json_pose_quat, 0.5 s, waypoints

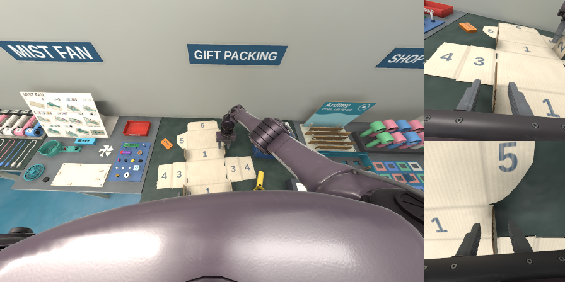R 520 -122 848, -17 6 -98, 0 -100 -7, 44. L 256 124 855, 91 -3 -40, 1 -100 8, 44. Base. Head -6 60. Camera 121 -6 1639, 49 -5 -87, -10 -99 0
{"right": {"position": [0.520, -0.122, 0.848], "rotation": [0.033, -0.996, -0.005, 0.088], "gripper": 0.044}, "left": {"position": [0.256, 0.124, 0.855], "rotation": [0.031, 0.838, 0.024, 0.545], "gripper": 0.044}, "base": [0.000, 0.000, 0.000], "head": [-0.100, 1.051]}

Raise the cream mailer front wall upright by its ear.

{"right": {"position": [0.521, -0.123, 0.848], "rotation": [0.033, -0.996, -0.005, 0.086], "gripper": 0.000}, "left": {"position": [0.255, 0.125, 0.855], "gripper": 0.000}, "head": [-0.099, 1.050]}
